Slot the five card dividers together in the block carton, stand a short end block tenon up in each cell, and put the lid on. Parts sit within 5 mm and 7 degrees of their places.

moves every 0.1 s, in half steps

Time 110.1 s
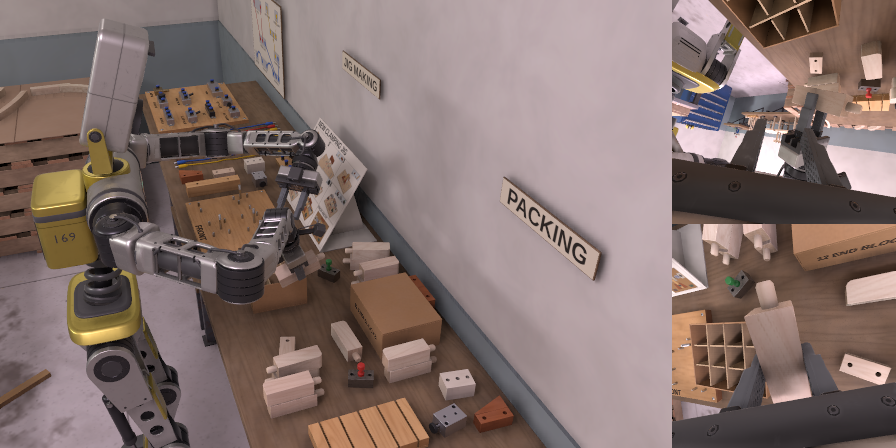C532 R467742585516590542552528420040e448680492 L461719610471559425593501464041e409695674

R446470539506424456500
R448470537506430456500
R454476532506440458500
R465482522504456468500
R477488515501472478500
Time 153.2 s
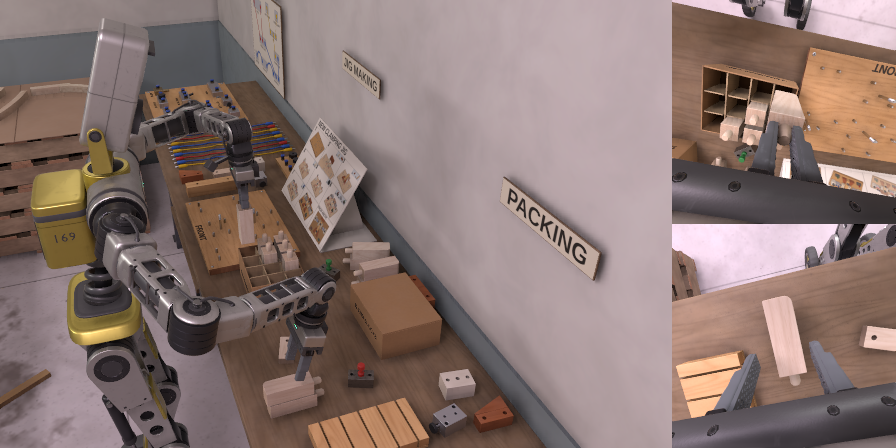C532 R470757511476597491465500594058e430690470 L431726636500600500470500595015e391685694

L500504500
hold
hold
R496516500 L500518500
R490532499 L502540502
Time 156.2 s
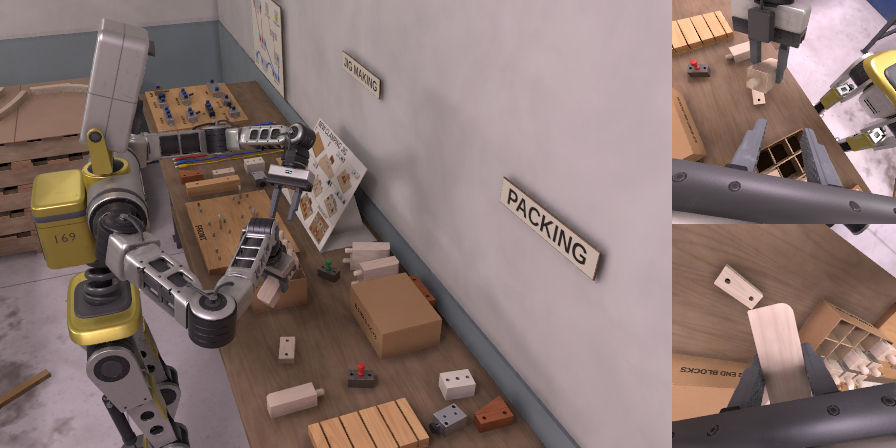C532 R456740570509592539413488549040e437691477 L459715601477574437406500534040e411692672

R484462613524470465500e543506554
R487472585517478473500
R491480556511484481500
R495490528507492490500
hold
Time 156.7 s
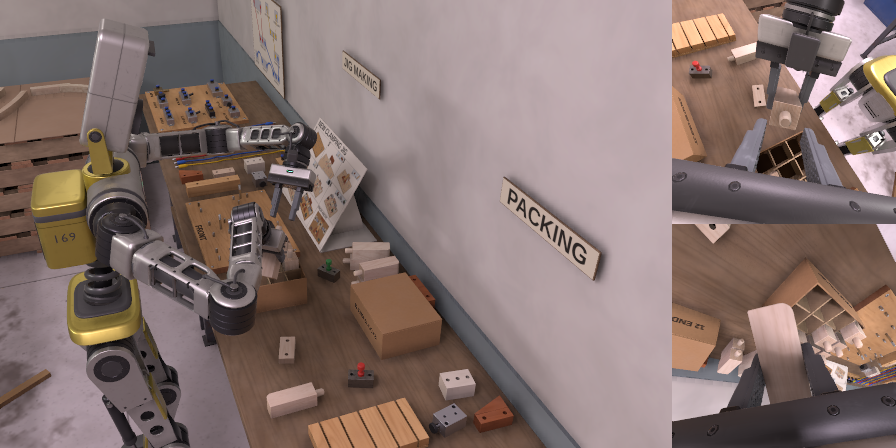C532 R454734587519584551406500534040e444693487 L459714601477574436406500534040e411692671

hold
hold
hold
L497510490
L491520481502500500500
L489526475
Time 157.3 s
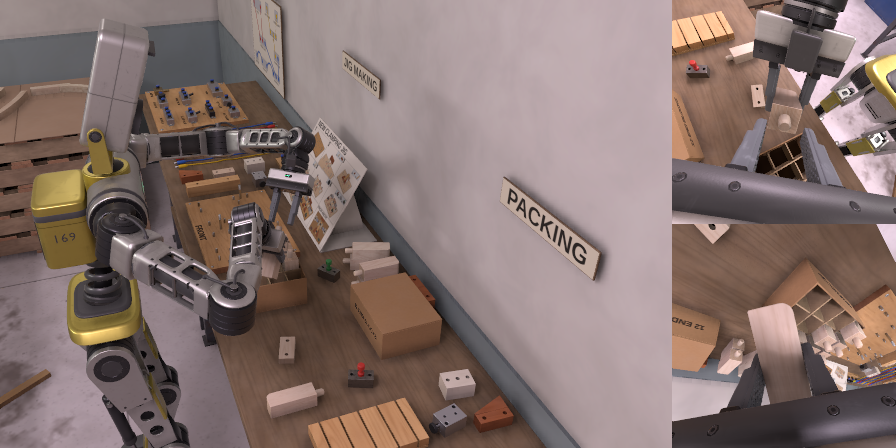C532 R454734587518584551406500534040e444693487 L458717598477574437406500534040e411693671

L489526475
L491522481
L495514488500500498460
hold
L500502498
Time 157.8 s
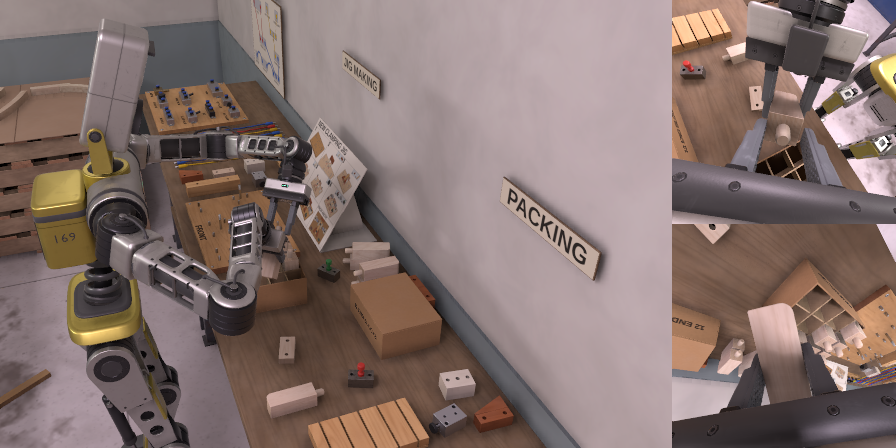C532 R454734587518584551406500534040e444693487 L456721595478575437406500534040e411696670

hold
hold
hold
hold
hold
R500500500500500500518
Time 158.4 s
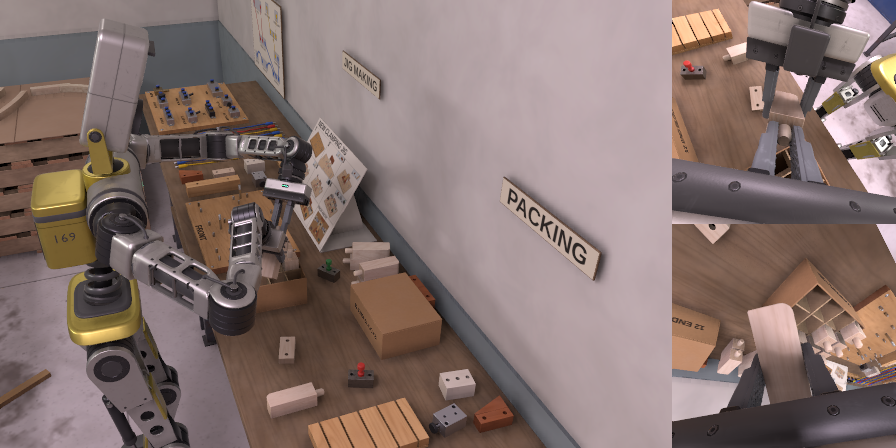C532 R454734587518584551406500534040e444693487 L456721594478575437406500534015e411696670

hold
hold
hold
R500498498
R497482490
R493464476
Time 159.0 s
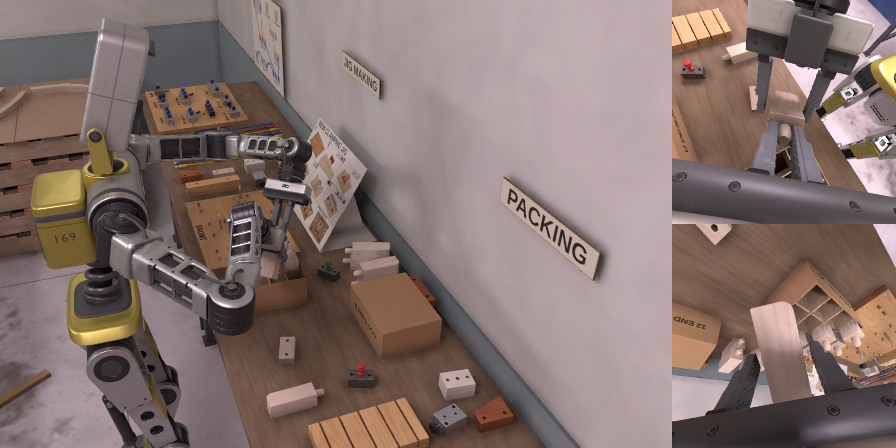C532 R453732585518584551406500534058e444692486 L456721595478575437406500534015e411696670

R492452454498504504500
R496456434493508512500 L498500502502502500500
R511496414487518523500 L498500508506508492500
R527540399480528533500 L495498516511516483500
R536564392474534537500 L493496528517528473500
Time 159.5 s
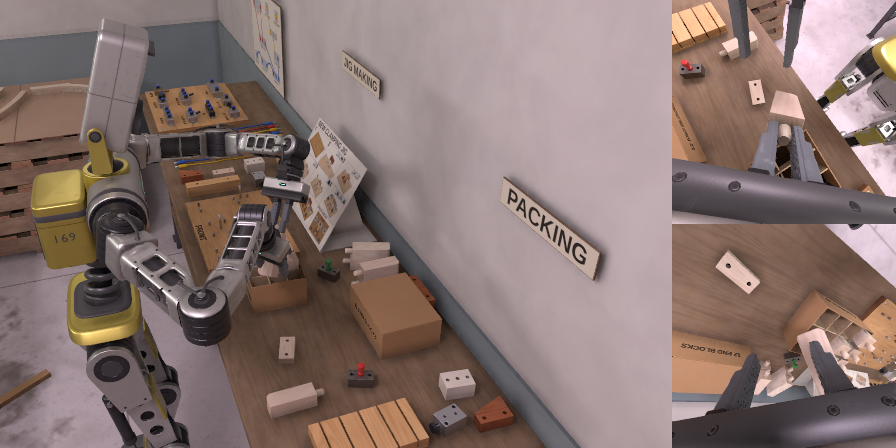C532 R456731564509592539414487550058e434687474 L455721597480580444409506542015e411694671

R536568388472536537500 L488494537524538465500
R536566386470538534500 L486492545530548460500
R536566386466540532500 L483490549536554460500
R536566386464540530500 L485490551538558466500
R538564386465538526500e504506504 L485492549540558470500
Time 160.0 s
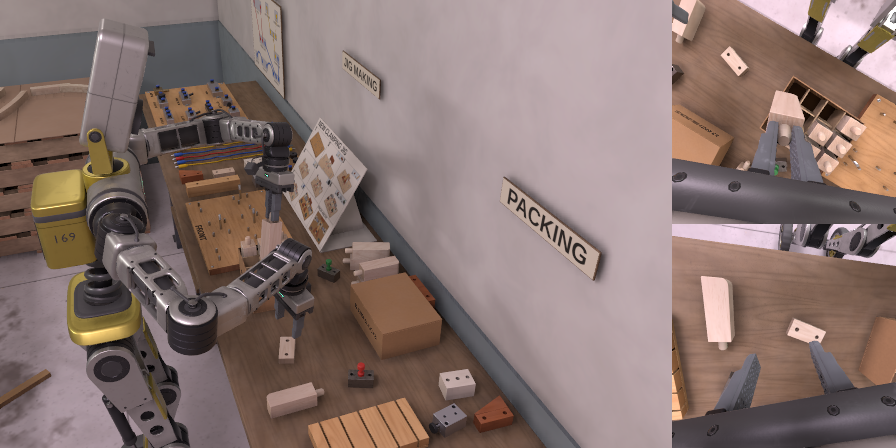C532 R466749533488599511443484581058e429689470 L452719610492598479445513582015e410684674

R536560392465536522500e510504509 L488508545537554478500
R531552404465534516500 L490524538531546484500
R526540427471526510500 L493534524519528491500
R519526453480516507500 L496534508508510496500
R509514476490508503500 L498524500
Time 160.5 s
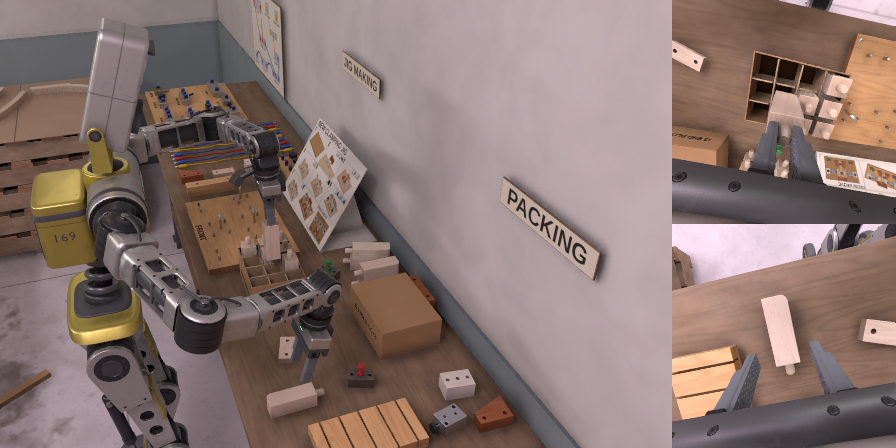C532 R473760513475596491465499594058e432691472 L450726616500600500471500596015e409682675

hold
L500500500
hold
hold
hold
R494518498 L494520500503500490500
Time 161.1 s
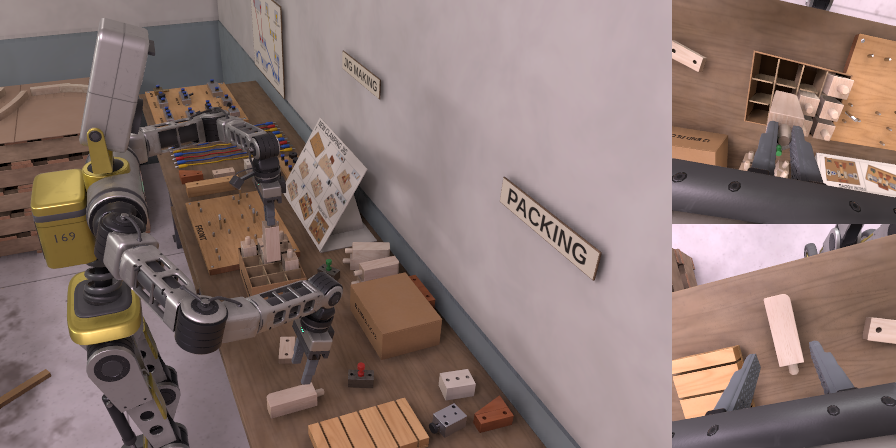C532 R473760512475597491466500594058e432691472 L450727616500600500470500596015e409683675

R488542497 L486540497507500478500
R482564495 L482542495507502476500
R480574495 L482532493505500482500
R480572495 L482520495503500490500
R484560495 L484510495500500498500
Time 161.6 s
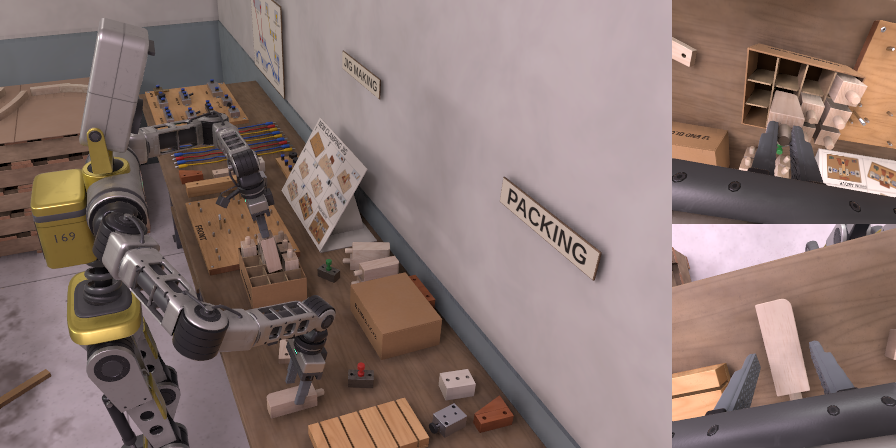C532 R469776511475596491466500594058e432696473 L445736615517598505471500596015e407686678

R490540495 L492508498498500504500
R494524498 L504514502497500510500
R498512500 L522522507495500518500
L532530508493500524500
R500500500 L524544505493500518500
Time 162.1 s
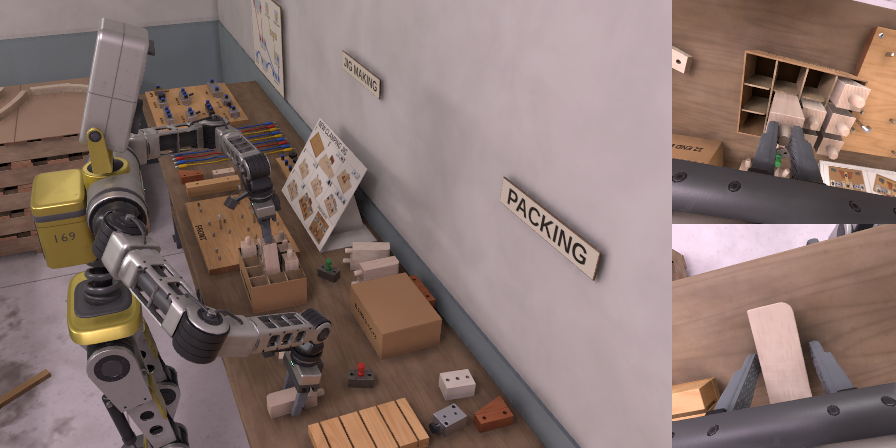C532 R467783511475597491466500594058e431698473 L448741616504600501471500596015e408689677

L510558503498500508500
L502558500500500502500
L500550500
L502538500
R500500500500498500460 L500528500500500500525
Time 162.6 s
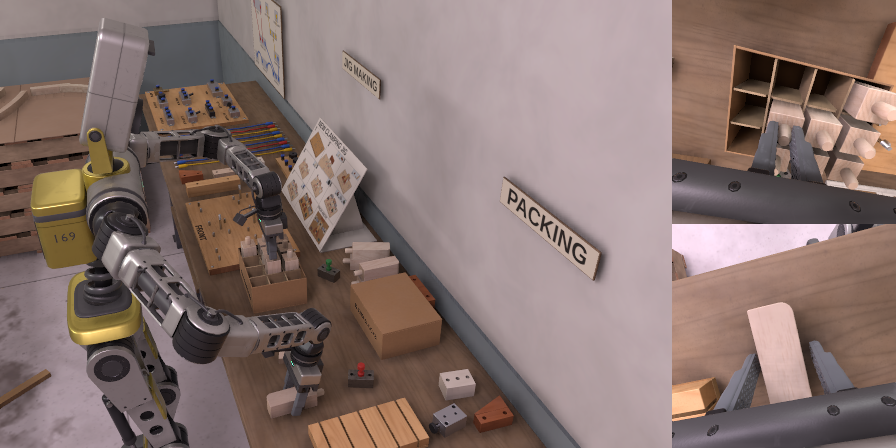C532 R467782511475597491466500594058e431698473 L450755616501600500471500596015e408696675

R500500500500498500460 L500514500
R500500500500500500460
hold
hold
R500500500500500500461
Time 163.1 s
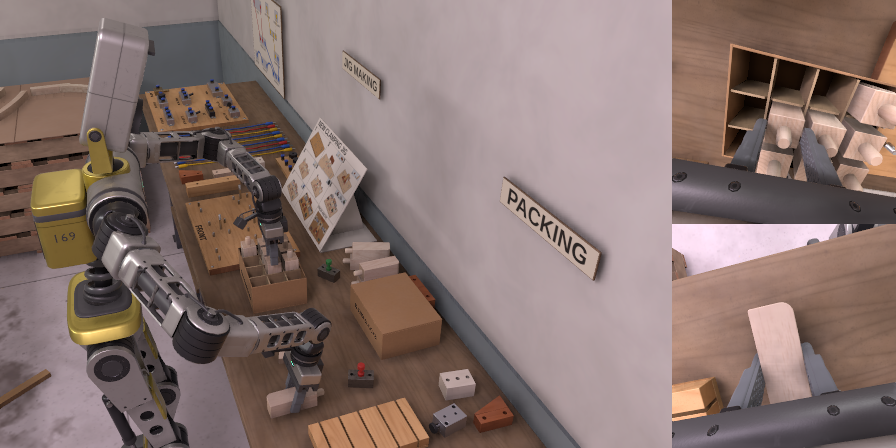C532 R467782511476597491465500594039e431698473 L450756616501600500471500596040e408697675

R500496500 L500496500
R500480500 L500478500
R500458500 L500454500498498502500
R500430500 L504430494490488503500
R500408504502498500500 L509416484481474509500
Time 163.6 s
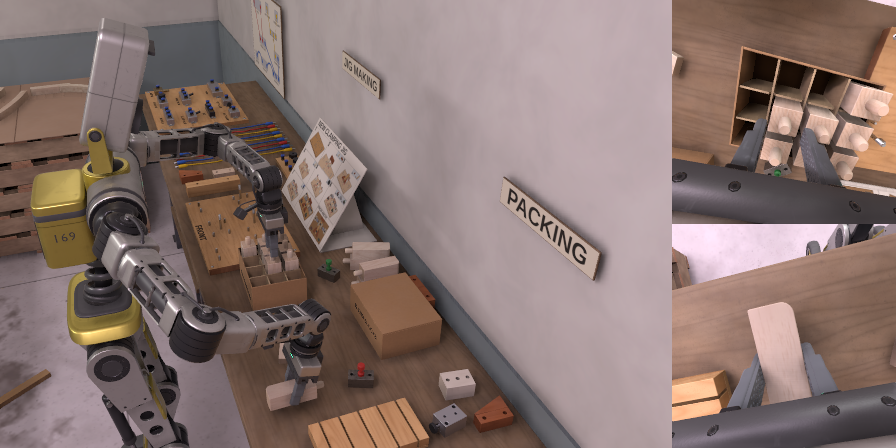C532 R467774511476597491465500594040e430695471 L450747616499600497467503594040e408693676

R497400524508492496500 L515416473469456518500
R491406552514486493500 L520424463458442528500
R485428585525476487500 L522428461456436536500
R480450613533466484500e506488502 L524428461458438540500
R479462625535462478500 L522430463464444542500
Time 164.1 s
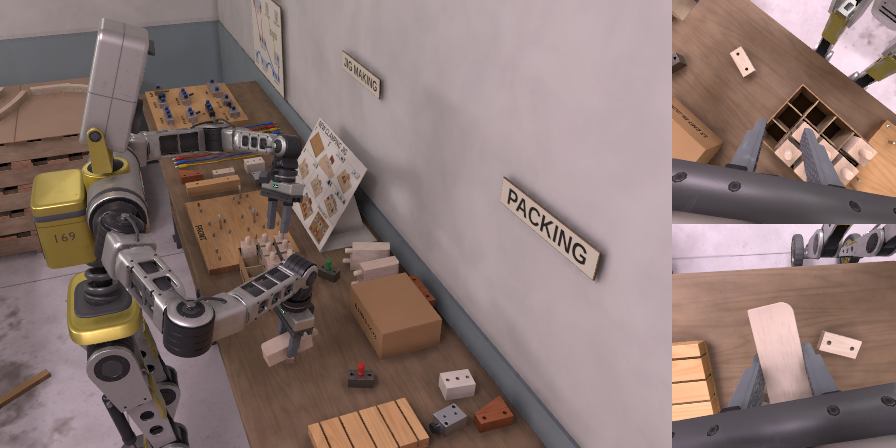C532 R464752528486599505449488585040e428689469 L455726607485590459423515561040e409692674

R479464627535462476500 L520436467468452542500
R479464625533462474500 L515452475476464535500
R477462625532462472500 L511468485483476525500
R479462625530464468500 L506484492491488512500
R479462623528466465500e538508540
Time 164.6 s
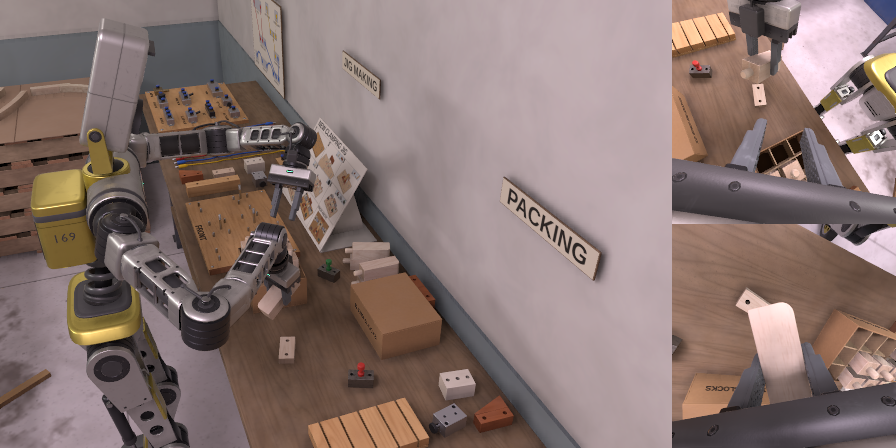C532 R458742562505595532419485557040e435691475 L459714601478574437406500534040e411692671

R480462617526468465500e540508544 L500500500500500500500
R482464603522470469500e538510546
R488474577515478475500e530508540
R493482552511486483500 Le500494502
R495490526506494492500
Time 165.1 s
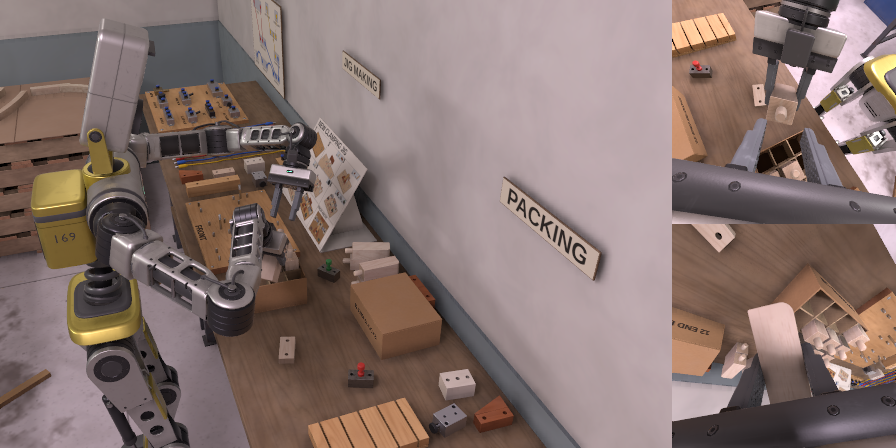C532 R454734586518585550406500534040e444693486 L459715601477574437406500534040e411692671

hold
R500502500500500500500
hold
R500500500 L498502498
L495510490
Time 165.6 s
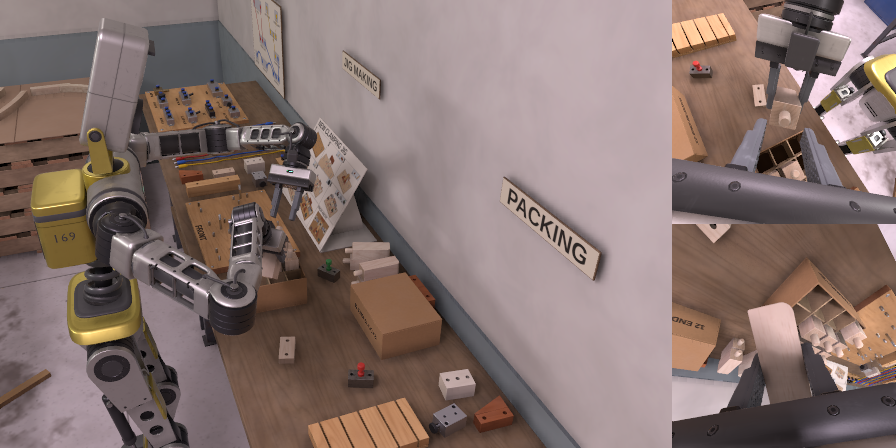C532 R454734587519584551406500534040e444693487 L459715601477574437406500534040e411692671

L493520482
L491526476502500500500
L489526475
L491520481
L495514488500500500460
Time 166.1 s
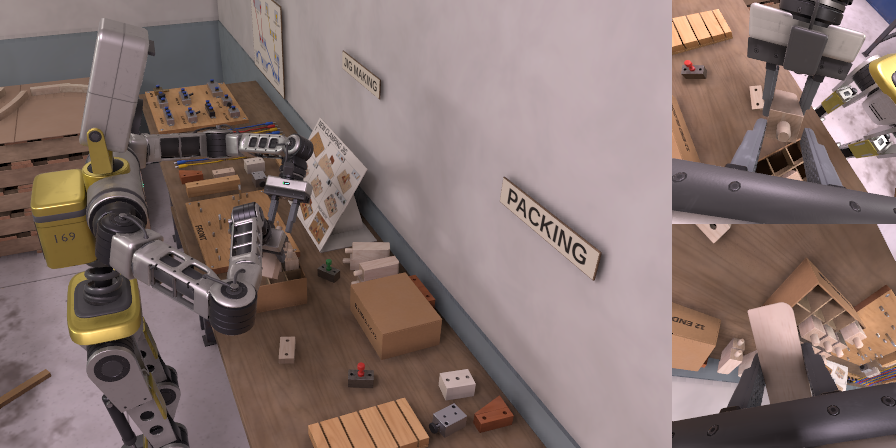C532 R454734587519584551406500534040e444693487 L457721595477575437406500534040e411695670

hold
L500502498
hold
R500500500500500500518
hold
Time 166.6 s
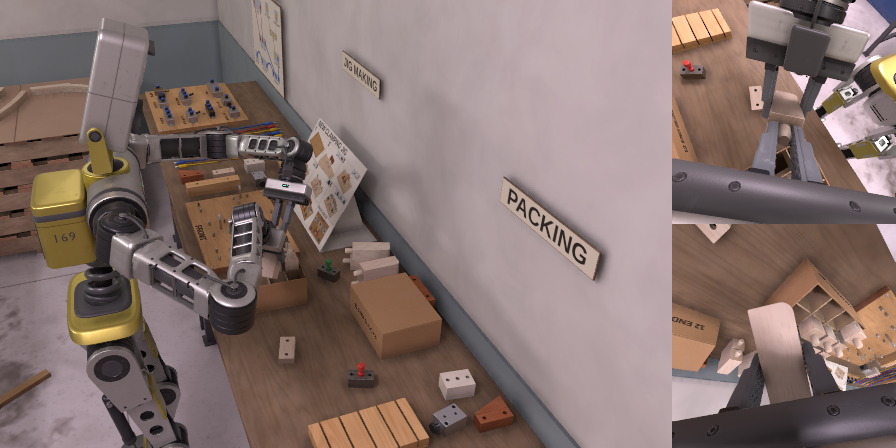C532 R454734587518584551406500534055e444693487 L457721595477575437406500534015e411695670

hold
hold
R500498498
R498488492
R495474484
R489458473
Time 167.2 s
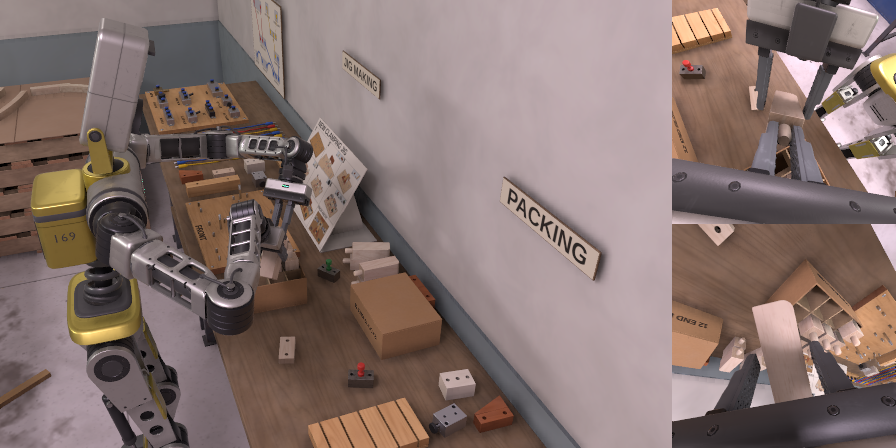C532 R453730584518584551406500534058e443691485 L456721595477575437406500534015e411695670

R488448469 L498500502500502498500
R489456473 L491498510504508492500
R493468482 L483498523511516483500
R497484490 L472496539520528471500
L461494552526538463500
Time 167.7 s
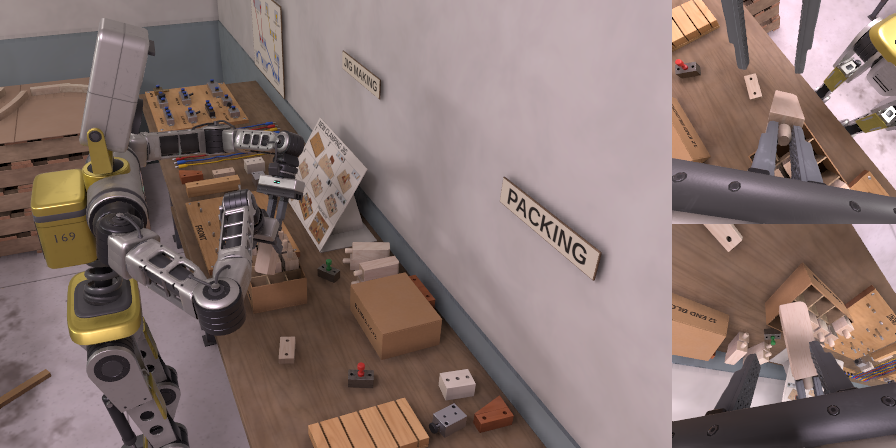C532 R451722579518584551406500534058e440687480 L452721601482584449413511549015e410693674

L453492562530548462500
L448490567534556462500
L448490571538558466500
L450492569540558470500
L455506562537554478500
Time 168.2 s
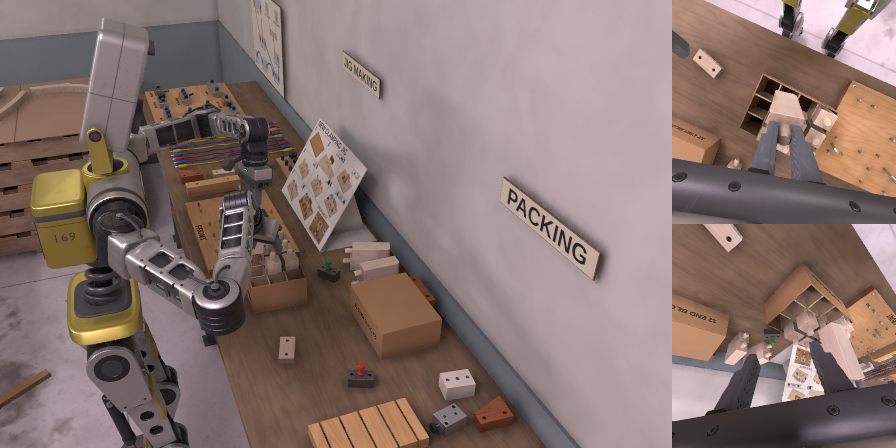C532 R451722579518584551406500534058e440687480 L438719619496599487454510588015e403684684

L463524550533546484500e481476519
L478536531521528491500e483480517
L491536514e489490509
L498522502502502500500e496502506
L500506500
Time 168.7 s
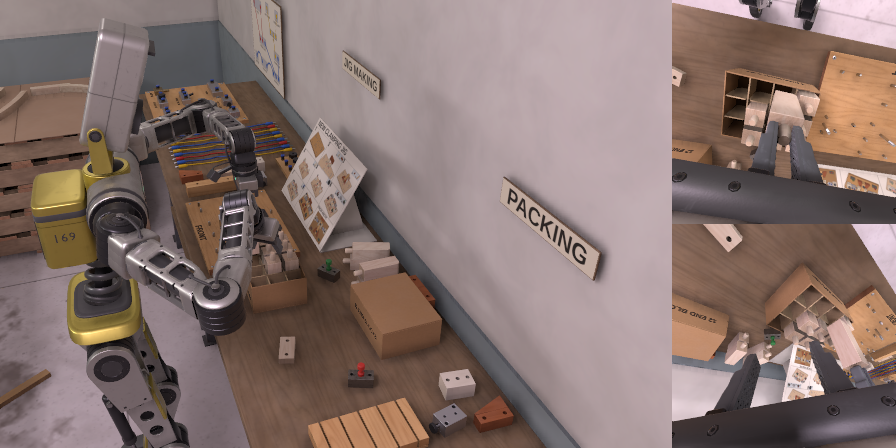C532 R451722579518584551406500534058e440687480 L434727625501600500471500596015e399681687

hold
R500500500
L500502500
L500518502
L498538504
L500560502
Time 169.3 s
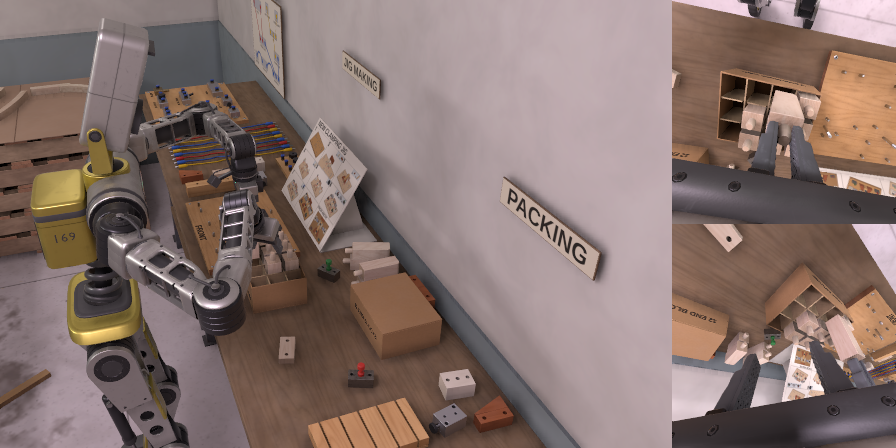C532 R451722579518584551406500534058e440687480 L434732625500600500471500596015e399683688

L500574500
L500580498
L500578496
L500564496
L502548498
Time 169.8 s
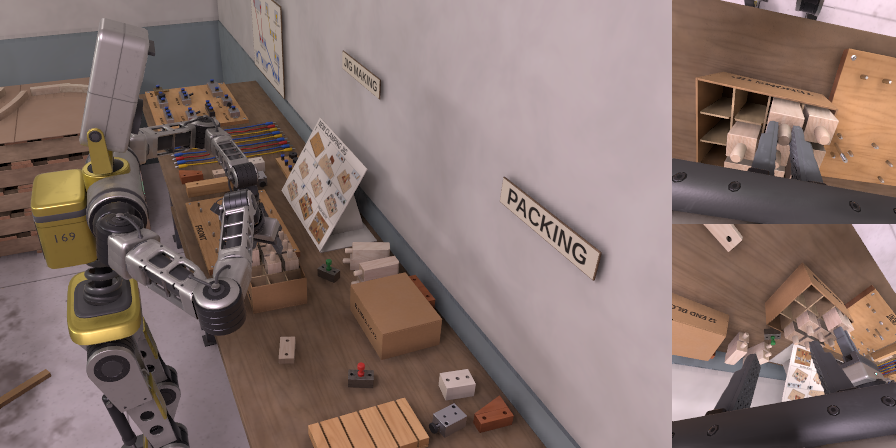C532 R451722579518584551406500534058e440687480 L434752624500600500471500596015e398693687

L502534500
L500526500498500500525
L500512500
hold
hold
L500498500
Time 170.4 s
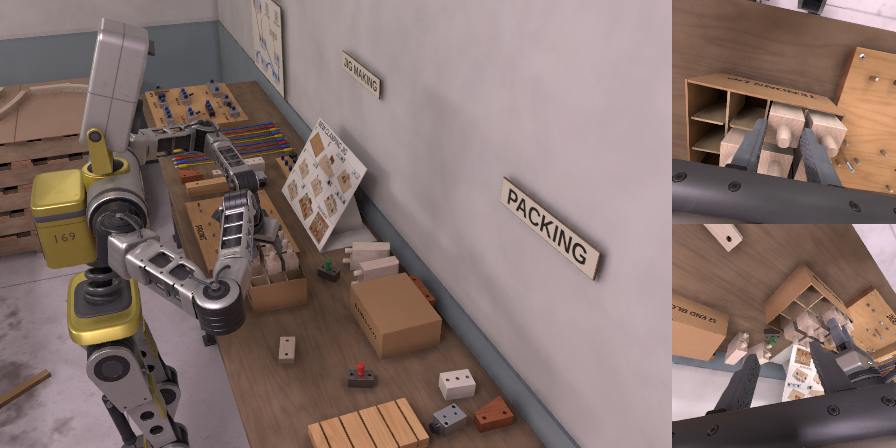C532 R451722579518584551406500534058e440687480 L434756624500600499471501596040e398696687

L500488500
L500472500
L500458500
L500450500
L498456500
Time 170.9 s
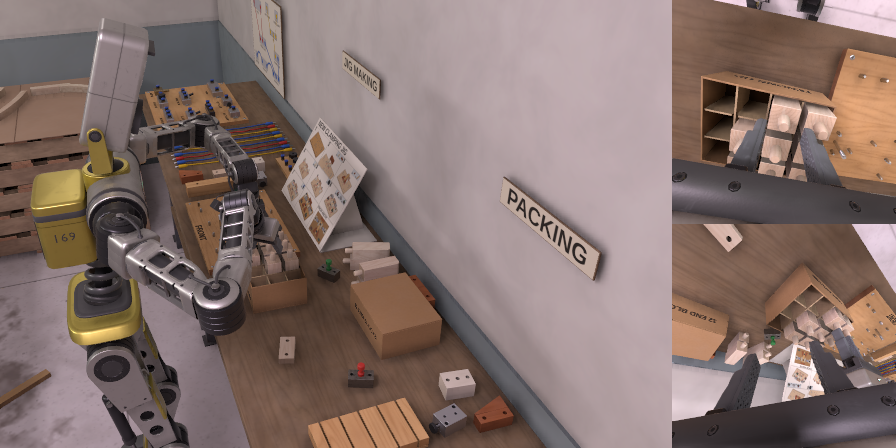C532 R451722579518584551406500534058e440687480 L434747624501600499471501596040e398692687

L500468500
L500484500
hold
hold
hold
B500500496
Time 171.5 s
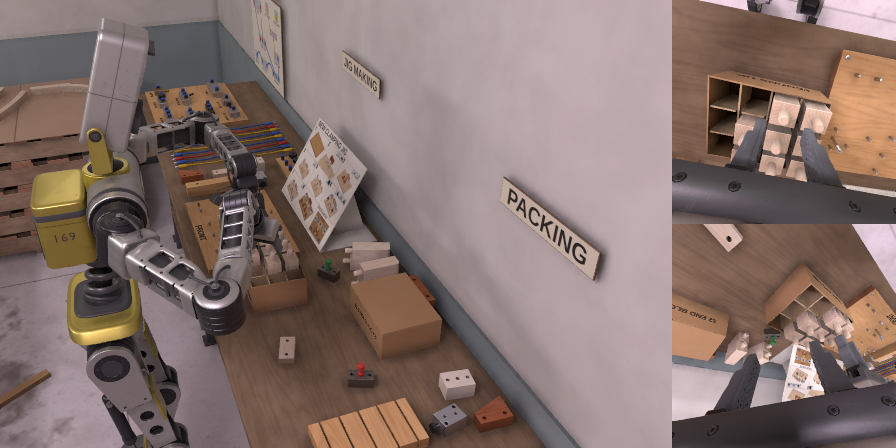C532 R451722579518584551406500534058e440687480 L434744624500600499471501596040e398690688

B500500485
B500500469
R500500498 L500500498 B500500453
B500500441
R500500498 L500500498 B500500434
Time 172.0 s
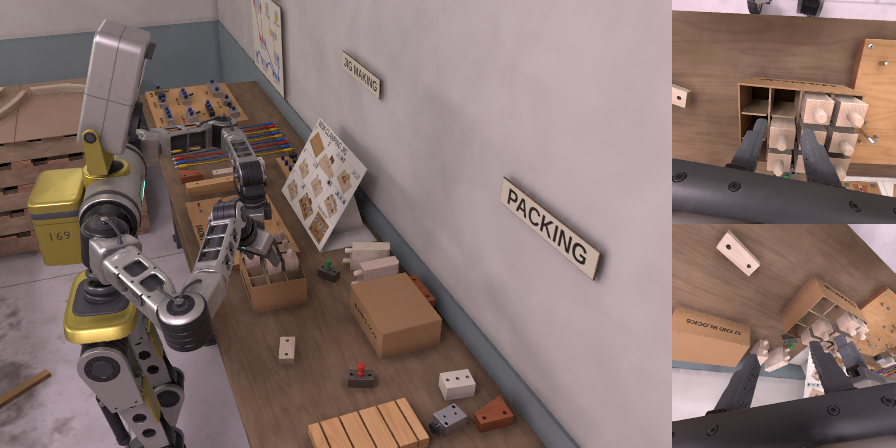C532 R451722564526584547412500548058e426687469 L441744611500600499486501599040e413690681

B500500431
B500500432
B500500438
B500500448
B500500460
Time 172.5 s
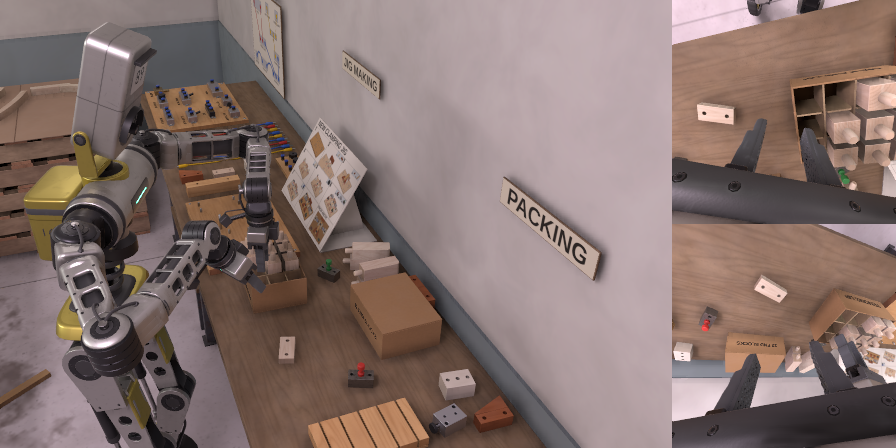C532 R445722542536584540425500567058e399687455 L446744590500600499509501600040e436690663

B500500476
hold
R502500502 L500500502
hold
hold
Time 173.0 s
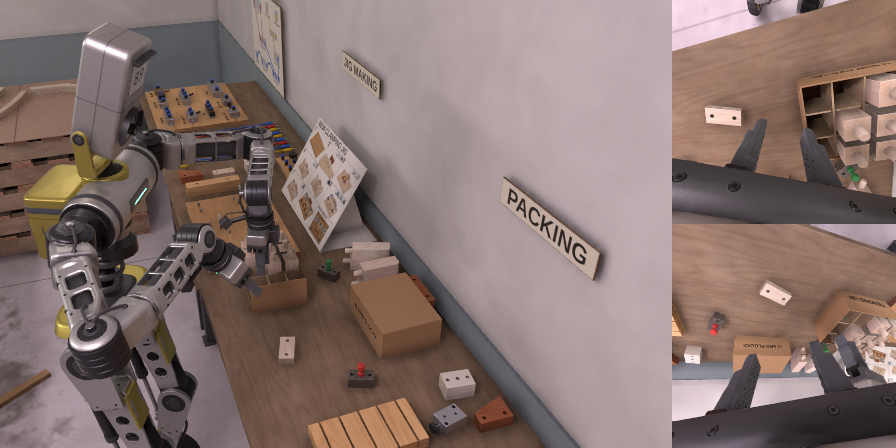C532 R444722540537584539427500569058e394687453 L447744588500600499512501599040e439690660

hold
R500502500 L500502500
R500512500e500512500 L500512500e500512500
R500530500e500530500 L500530500e500530500
R500544500e500542500 L500544500e500542500
R500552500e498548500 L500552500e500548500
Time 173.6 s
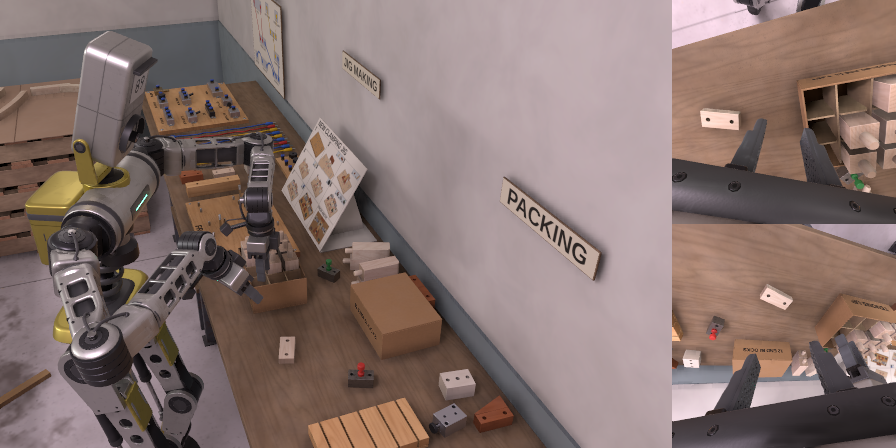C532 R444728540537584539427500569058e394692453 L447750588500600499512501599040e439696660

R500552500e498548500 L500552500e500548500
R500546500e500544500 L500546500e500546500
R500538500e500542500 L500538500e500542500
R500526500e502534500 L500526500e500532500
hold
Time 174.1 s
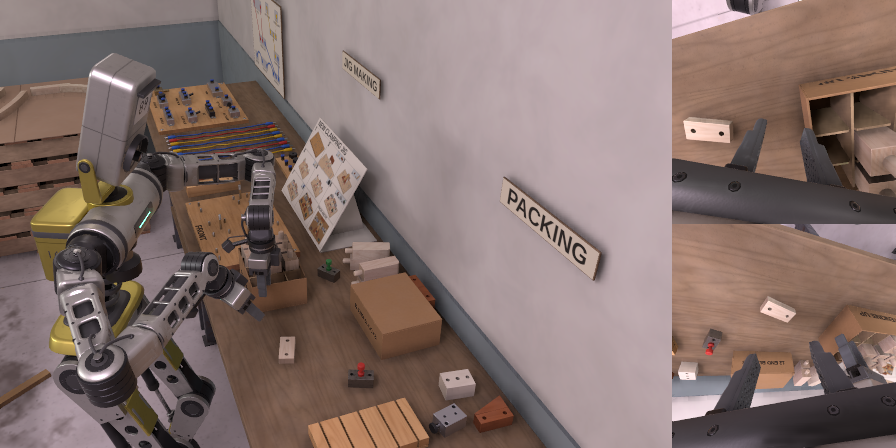C532 R444739540537584539427500569058e394704453 L447761588500600499512501599040e439707660

hold
hold
hold
hold
L518500509500498498518
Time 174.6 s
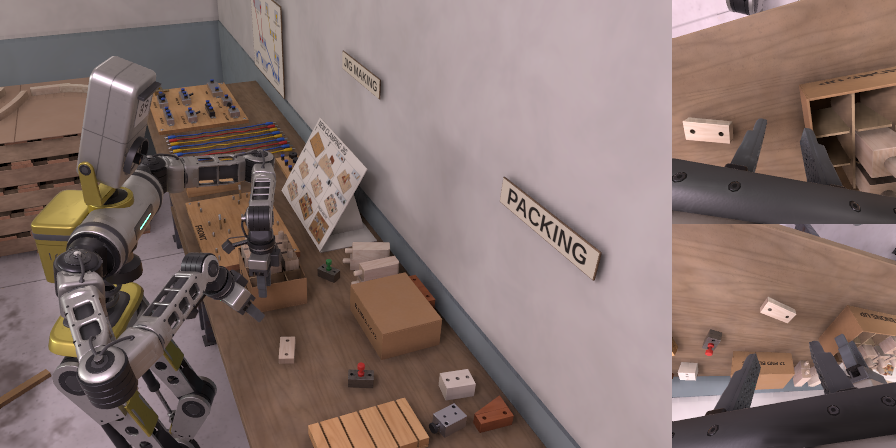C532 R444739540537584539427500569058e394704453 L447761588500600499512501599040e439707660

L537498518502494496500
L563496529502488494500
L582494540502486492500
L598494547503484490500
L605494552503482490500
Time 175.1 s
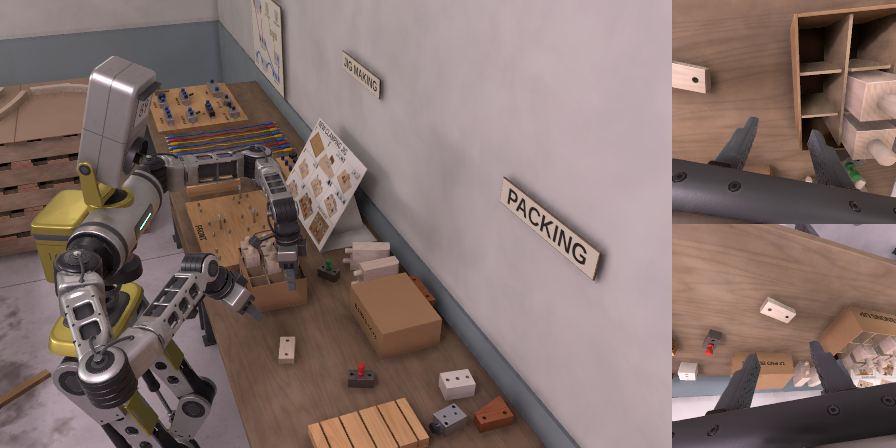C532 R444739540537584539427500569058e394704453 L468760598507600502500498600058e438706664

L609492552503482490500
L609492552501482488500
L609492552501482486500
L609494554503480488500
L609494552503482488500
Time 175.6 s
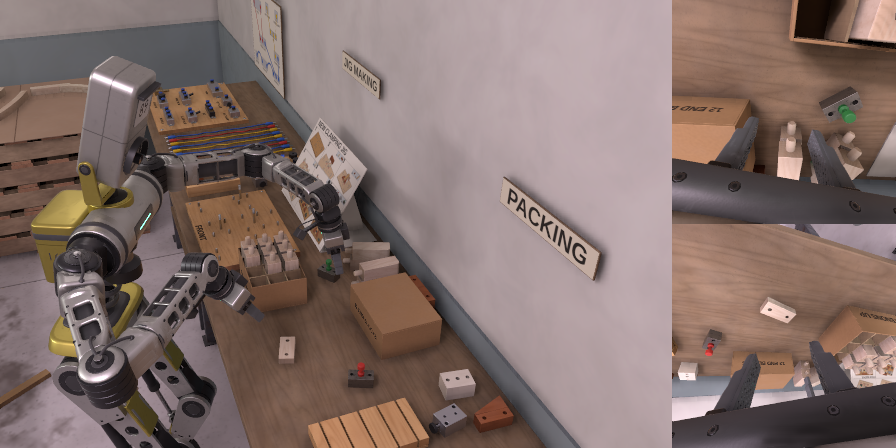C532 R444739540537584539427500569058e394704453 L497758612516599505482497598058e438704663

L607492550501482488500
L600492547501484488500
L588494541501486488500
L567496530501488490500
L545496518500492494500
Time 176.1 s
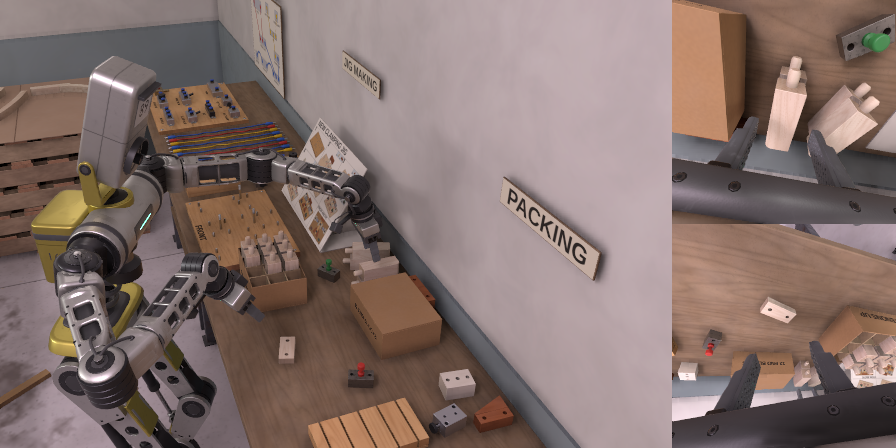C532 R444739540537584539427500569058e394704453 L520757624523597508469499595058e442703653

L524498507
L508500502500500498500
L500500500
hold
L500502498
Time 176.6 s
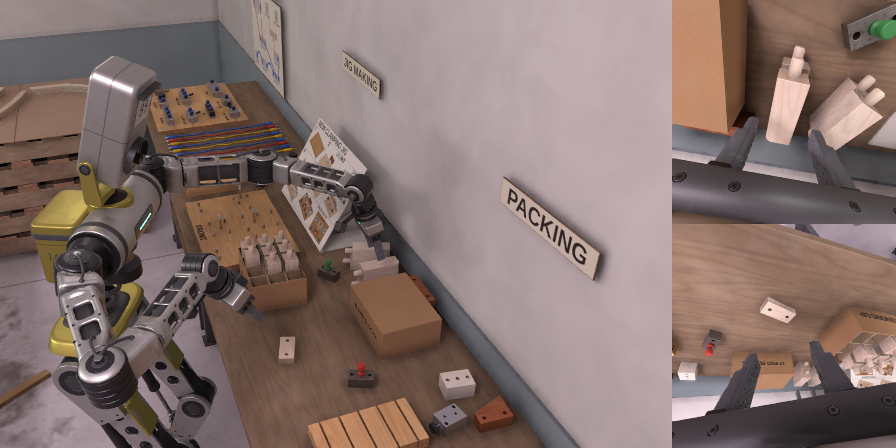C532 R444739540537584539427500569058e394704453 L522756624524597508468500595058e443703651

L502516500
L504532500
L506548502500498498500
L510556505
L510552505
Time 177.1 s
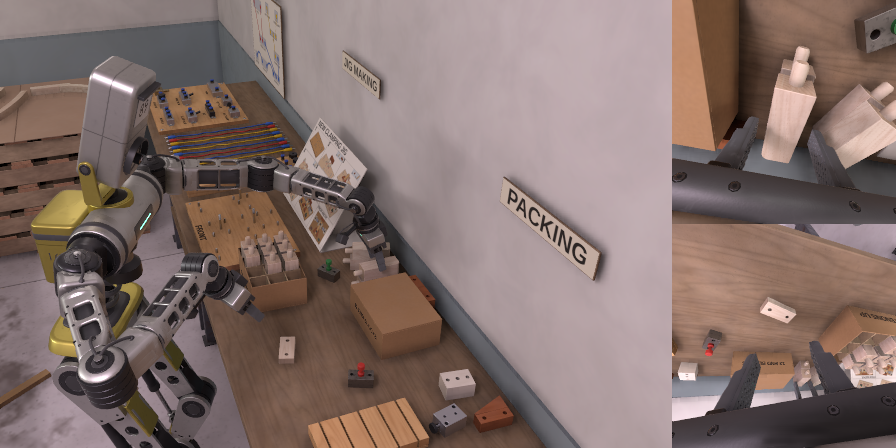C532 R444739540537584539427500569058e394704453 L523767625525596509467500594058e443707649

L510540505
L508528502
L506520500500500500460
L502510500500500500460
L500502502500500500460
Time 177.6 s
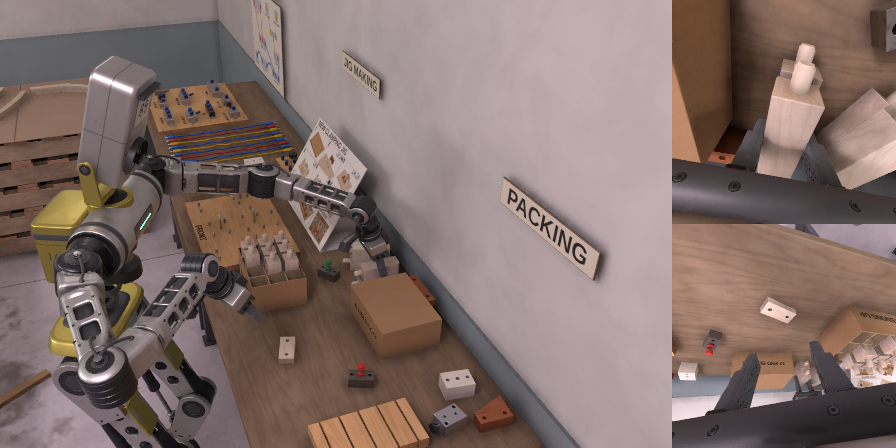C532 R444739540537584539427500569058e394704453 L525773625525596509467500595040e444710645

L500502500500500500490
R502498504500500500482 L500498500500500500490
R507494518502502498500 L500484500500500500490
R514486541504504494500 L500464500
R522476569508506492500 L496438500498498502500
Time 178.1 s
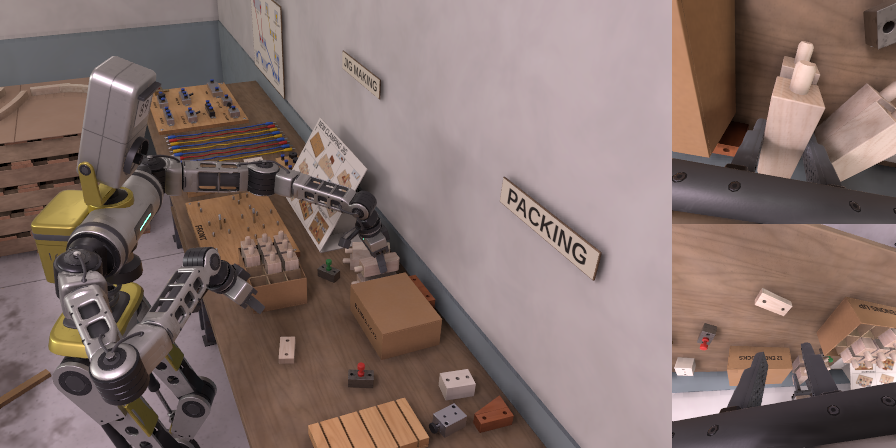C532 R446737546540582540429501570040e398704456 L525768625525596509467500594040e444709646

R529468592511506491500 L486422495496498506500
R534464606513508487500 L457424484489492515500
R538460614513508487500 L421436472483484527500
R538458618513508487500 L400444463478480535500
R536460616515508487500 L390450458476480539500
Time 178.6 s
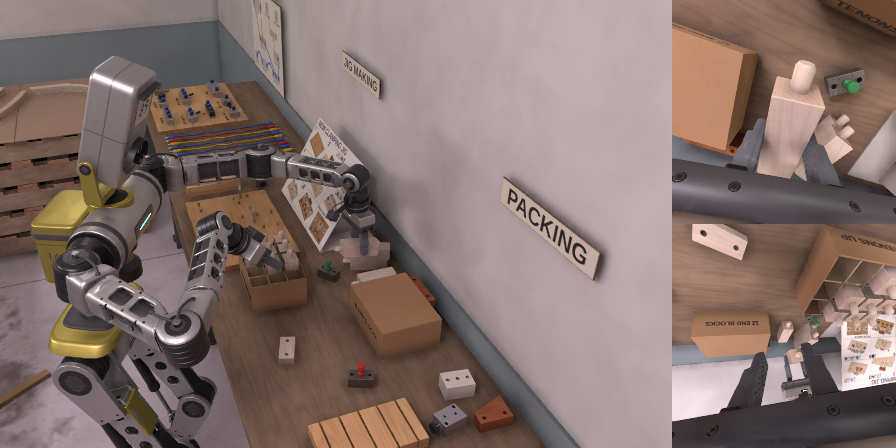C532 R456727576552572546434500575040e422704477 L507750619504600496456505589040e442701654

R534462608515508487500 L388454458478480541500
R531466598513508487500 L388454460480480541500
R524474573509506490500 L398456462482480539500
R517482549506504494500 L410460467486482535500
R509490523 L431470474490488530500e495492514
